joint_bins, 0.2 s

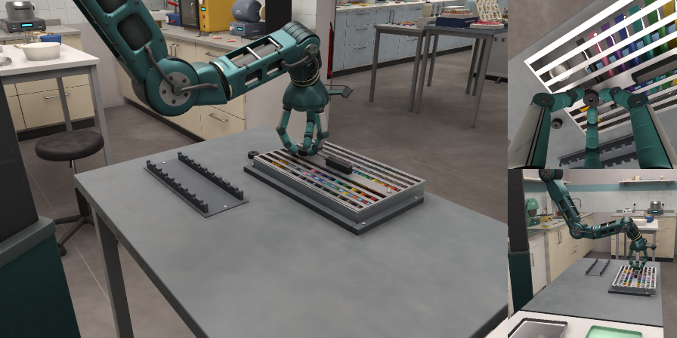R joints 35 21 85 24 -74 142, 492 -235 56, 0 -1 -100, -100 -5 0, 27, tips 0 -23 152, 18 11 152, -19 11 151. Torso joints 819. Base. Camera -346 -496 402, 83 38 -42, 41 -91 -2

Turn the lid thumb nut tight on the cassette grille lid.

135 141 107 161 94 56 52 128 127 128 129 129 128 127 129 129 128 128 128 128
